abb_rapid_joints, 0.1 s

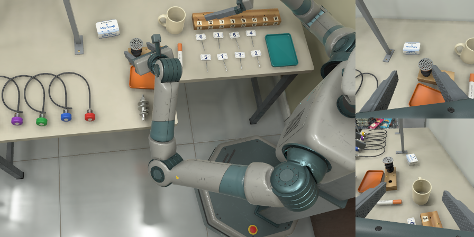R joints 18 46 2 135 -123 80 18, 587 -307 227, 74 37 -57, 39 -92 -9, 128. L joints 48 13 -36 112 -151 93 20, 707 10 216, 65 -37 -67, -51 -86 -2, 77. Torso joints 686. Camera 328 594 1376, 10 -35 -93, -86 -50 9
T_ROB_R: MoveAbsJ [17.6,46.1,2.0,134.9,-123.4,80.1,18.2], vmax, fine, tool0;
T_ROB_R: g_MoveTo 128.0;
T_ROB_L: MoveAbsJ [48.1,12.6,-36.0,112.5,-150.7,93.1,20.5], vmax, fine, tool0;
T_ROB_L: g_MoveTo 77.0;
Set_torso [685.9];

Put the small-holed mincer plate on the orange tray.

T_ROB_L: MoveAbsJ [48.9,7.7,-39.2,104.4,-154.5,88.7,21.0], vmax, fine, tool0;
